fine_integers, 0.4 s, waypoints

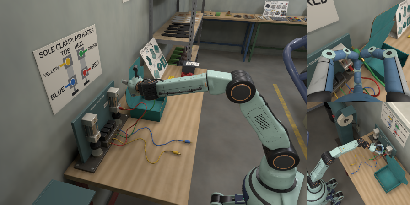R 712 -118 294, 69 -64 -33, -70 -50 -51, 9, tips 0 -9 130, 12 5 133, -15 5 133. Base. Camera 311 755 810, 24 -80 -55, -96 -29 1
71217,-11796,29421,19658,-15223,17548,927,0,-935,13000,1218,538,13304,-1450,465,13296,0,0,0

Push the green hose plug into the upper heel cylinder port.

72671,-10405,23618,20971,-12032,17751,0,0,-933,13052,-36,249,12419,-148,372,12497,1,-1,0
